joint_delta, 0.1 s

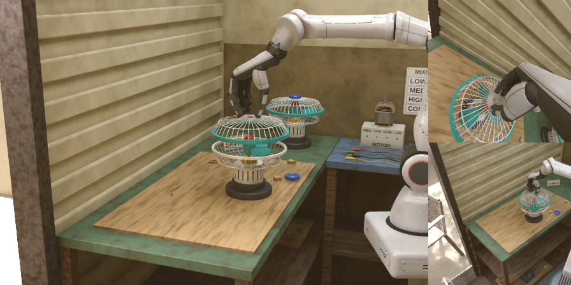R joints 20 -11 102 -23 62 -6, 545 -173 1128, -1 0 -100, 88 -48 -1, 37, tips 20 36 177, 30 92 179, 5 96 178, -18 87 173, -39 90 155. Torso joints 412. Camera 665 1515 1490, -1 -96 -26, -100 1 0

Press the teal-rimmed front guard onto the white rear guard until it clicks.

R503498533516460514485t503521495i499489497m500493498r500501500l500501500
